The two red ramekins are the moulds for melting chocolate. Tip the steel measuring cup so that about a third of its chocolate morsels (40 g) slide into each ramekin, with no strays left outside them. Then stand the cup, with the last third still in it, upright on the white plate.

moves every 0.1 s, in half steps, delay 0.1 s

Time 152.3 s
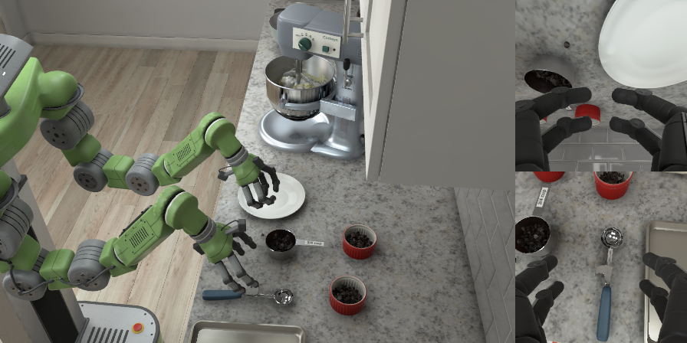C541 R488758459556583502504500400098t518442647i518556647m482556647r482444647e394756460 L500761523554583489520500598020t518518631i518482631m482482631r482518631e411760546

R524500548t500502500i500499500m500499500r500501500e526494518 L459494601500480500500e464512539
R523504550500496502500t500504500i500496500m500496500r500503500 L459498601502478500500
R524502548t500500499i500502500m500503500r500497500 L460500599502478500500
R524502546502496500500t500499500 L460500599502480500500
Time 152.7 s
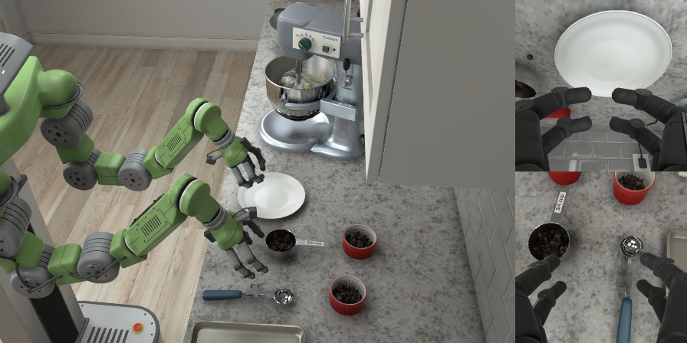C541 R493758469554584503506499400091t518446647i518553647m482553647r482447647e399754465 L492761544556583497506500600020t518518631i518482631m482482631r482518631e403763554

R524506548502496500500t500499500 L459502601500480500500
R524506548500496502500r500499499 L459502601500478500500
R524508546500496502500 L459504601502478500500
R522508546500496500500 L459504601502480500500
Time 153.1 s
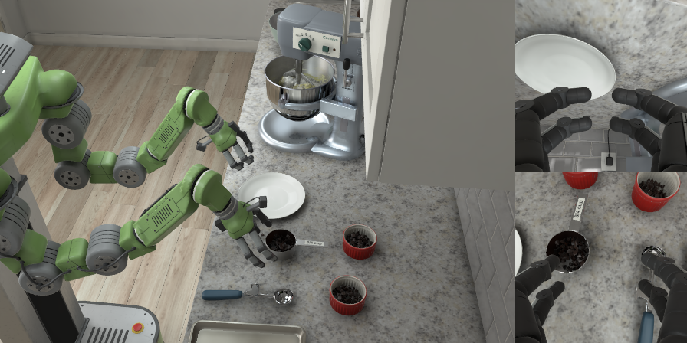C541 R498760478553585505509500400094t518444647i518555647m482555647r482445647e403752469 L484761564556582505492500600020t518518631i518482631m482482631r482518631e397766561

R522512546500496500500 L461504602502480500500
R522514546500496502500 L462504598500480500500
R521514539 L463504588500480500500
R517514535500496500500 L467504576500482500500
